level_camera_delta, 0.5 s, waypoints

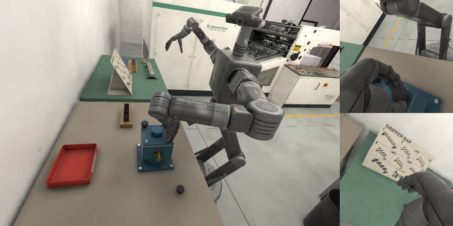R 71 275 1328, 0 100 0, -100 0 2, 96, tips 15 -12 123, 21 106 124, 4 106 125, -13 107 122, -28 104 102. L 63 456 528, 0 100 0, -43 0 -90, 23, tips 14 -28 124, 24 -66 125, 6 -66 125, -10 -41 58, -21 -40 53. Base. Camera 641, 7 54 84, 99 -13 0

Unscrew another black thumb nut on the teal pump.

R501500500 L502499500500366500486t503481494i498510497m500508497r499499499l500498498 B500500500
